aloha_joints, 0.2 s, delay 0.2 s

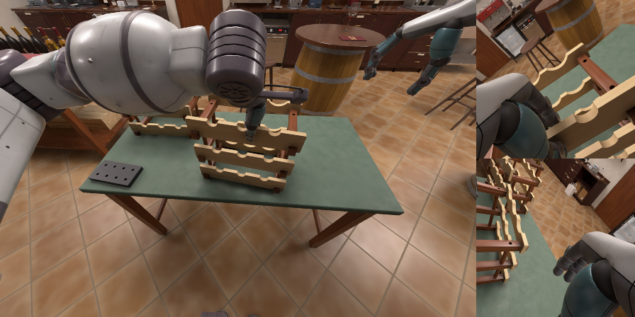R joints 128 74 -81 108 102 -71 -4, 667 -354 406, 0 0 -100, 77 64 0, 85, tips 21 5 153, 30 110 155, 6 110 154. L joints 115 36 -78 133 58 -98 83, 571 -2 287, 1 3 -100, -99 14 -1, 12, tips 22 -41 153, 30 -73 154, 6 -73 154. Torso joints 442. Base. Head 5 50. Camera 211 6 593, 64 5 -77, 8 -100 0
[2.003, 0.632, -1.364, 2.328, 1.015, -1.709, 1.451, 0.10, 0.022, -0.041, 0.153, 0.030, -0.073, 0.154, 0.006, -0.073, 0.154, 2.239, 1.289, -1.405, 1.884, 1.786, -1.248, -0.068, 0.71, 0.021, 0.005, 0.153, 0.030, 0.110, 0.155, 0.006, 0.110, 0.154, 0.442, 0.000, 0.000, 0.000, 0.084, 0.874]

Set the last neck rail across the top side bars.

[2.023, 0.631, -1.349, 2.323, 1.044, -1.717, 1.445, 0.19, 0.022, -0.034, 0.153, 0.030, -0.081, 0.154, 0.006, -0.081, 0.154, 2.238, 1.290, -1.406, 1.885, 1.785, -1.247, -0.069, 0.71, 0.021, 0.005, 0.153, 0.030, 0.110, 0.155, 0.006, 0.110, 0.155, 0.443, 0.000, 0.000, 0.000, 0.082, 0.873]
